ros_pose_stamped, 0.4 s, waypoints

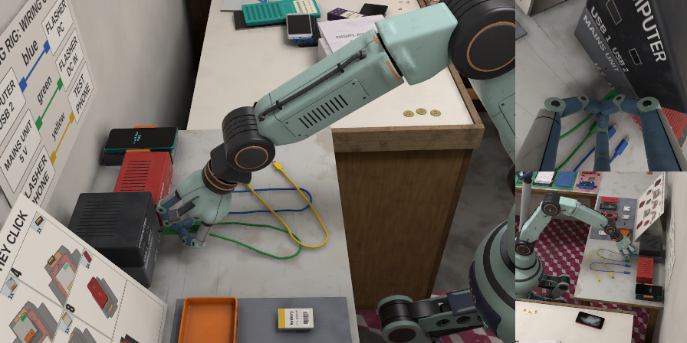R 630 -24 828, 53 -8 -84, 28 -92 26, 0, tips 0 -8 133, 7 4 130, -7 6 134. Camera 497 613 1535, -1 -74 -67, -100 7 -5
pose: {position: {x: 0.6299, y: -0.0241, z: 0.8279}, orientation: {x: 0.944, y: 0.173, z: 0.267, w: 0.090}}
gripper: {position: 0.0005}
thumb: {thumb_x: 0.0000, thumb_y: -0.0081, thumb_z: 0.1328}
index: {index_x: 0.0067, index_y: 0.0036, index_z: 0.1298}
middle: {middle_x: -0.0066, middle_y: 0.0060, middle_z: 0.1335}

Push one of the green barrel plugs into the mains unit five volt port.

pose: {position: {x: 0.6389, y: -0.0249, z: 0.8281}, orientation: {x: 0.937, y: 0.172, z: 0.289, w: 0.098}}
gripper: {position: 0.0000}
thumb: {thumb_x: 0.0000, thumb_y: 0.0008, thumb_z: 0.1268}
index: {index_x: -0.0004, index_y: -0.0004, index_z: 0.1247}
middle: {middle_x: 0.0052, middle_y: -0.0031, middle_z: 0.1235}
